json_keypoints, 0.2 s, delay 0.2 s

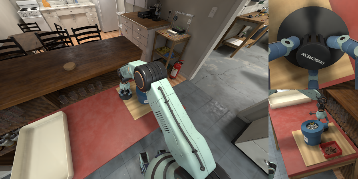R 569 215 45, 0 1 -100, 55 83 1, 49, tips 0 -32 146, 28 16 147, -28 16 146. Base. Camera 48 200 731, 62 -8 -78, -13 -99 0
{"arm": {"points": [568.5, 213.8, 164.7, 550.0, 185.7, 44.4, 588.1, 243.4, 45.0], "thumb": [0.0, -32.4, 146.3], "index": [28.3, 16.3, 146.5], "middle": [-28.3, 16.4, 146.4]}, "base": [0.0, 0.0, 0.000]}

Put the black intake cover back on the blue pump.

{"arm": {"points": [568.6, 213.7, 164.7, 555.7, 194.2, 44.5, 582.5, 234.8, 44.9], "thumb": [0.0, -7.6, 136.6], "index": [-2.4, -0.9, 130.2], "middle": [1.3, -1.1, 131.1]}, "base": [0.1, 0.0, 0.000]}
